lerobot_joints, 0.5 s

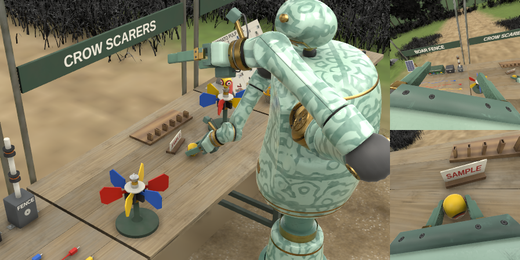R joints 13 63 -72 87 -26 -52 -35, 372 -480 28, 76 -28 -59, -34 -94 0, 48. L joints 35 110 20 130 -81 55 -14, 348 257 736, 84 -45 -32, -55 -73 -42, 110. Torso joints 471. Base. Camera 299 1385 1221, 3 -86 -51, -100 -3 0
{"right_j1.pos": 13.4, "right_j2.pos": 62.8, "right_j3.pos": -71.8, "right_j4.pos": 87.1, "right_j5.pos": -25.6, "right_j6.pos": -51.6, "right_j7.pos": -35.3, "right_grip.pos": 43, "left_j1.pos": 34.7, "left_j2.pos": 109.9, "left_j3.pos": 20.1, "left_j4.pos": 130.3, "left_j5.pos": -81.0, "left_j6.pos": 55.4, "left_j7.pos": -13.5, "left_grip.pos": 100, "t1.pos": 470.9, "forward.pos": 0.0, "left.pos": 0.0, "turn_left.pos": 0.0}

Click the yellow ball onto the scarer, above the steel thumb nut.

{"right_j1.pos": 16.3, "right_j2.pos": 72.2, "right_j3.pos": -71.7, "right_j4.pos": 105.8, "right_j5.pos": -18.8, "right_j6.pos": -52.6, "right_j7.pos": -47.5, "right_grip.pos": 34, "left_j1.pos": 34.7, "left_j2.pos": 109.9, "left_j3.pos": 20.1, "left_j4.pos": 130.3, "left_j5.pos": -81.0, "left_j6.pos": 55.4, "left_j7.pos": -13.5, "left_grip.pos": 100, "t1.pos": 470.9, "forward.pos": 0.1, "left.pos": -0.1, "turn_left.pos": 0.0}
